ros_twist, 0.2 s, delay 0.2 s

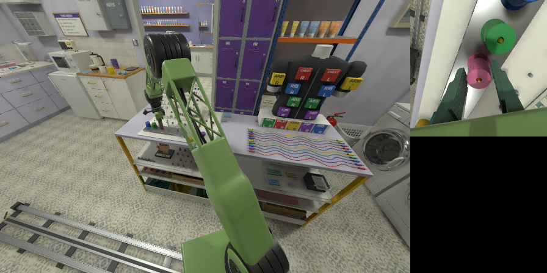R 910 264 899, 0 0 -100, 98 19 0, 38. Base. Head -16 40. Camera 22 172 1495, 74 -21 -64, -27 -96 0

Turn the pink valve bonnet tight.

twist: {linear: {x: 0.001, y: -0.001, z: -0.003}, angular: {x: 0.00, y: 0.00, z: 0.15}}
gripper: {position: 0.028}
cmd_vel: {linear: {x: 0.000, y: 0.000}, angular: {z: 0.00}}
head: {pan: 0.00, tilt: 0.00}
